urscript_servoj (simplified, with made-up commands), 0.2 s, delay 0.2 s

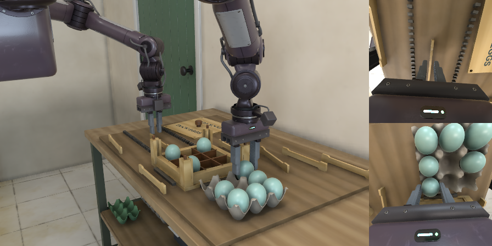R joints 92 41 -121 86 -59 3 48, 505 -248 74, 1 0 -100, -100 4 -1, 44. L joints 83 38 -109 88 -67 -5 47, 486 199 65, 0 0 -100, 100 -6 0, 16. Torso joints 848. Base. Camera -20 -838 416, 50 82 -28, 85 -52 -3
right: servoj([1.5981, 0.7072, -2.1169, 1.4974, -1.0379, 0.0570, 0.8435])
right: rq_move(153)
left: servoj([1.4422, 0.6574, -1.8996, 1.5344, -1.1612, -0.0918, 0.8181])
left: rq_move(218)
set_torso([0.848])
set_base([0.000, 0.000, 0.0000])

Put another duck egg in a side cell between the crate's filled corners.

right: servoj([1.6902, 0.7251, -2.1185, 1.5607, -1.1005, 0.0977, 0.8605])
right: rq_move(171)
left: servoj([1.4446, 0.6594, -1.8986, 1.5371, -1.1635, -0.0907, 0.8188])
set_torso([0.847])
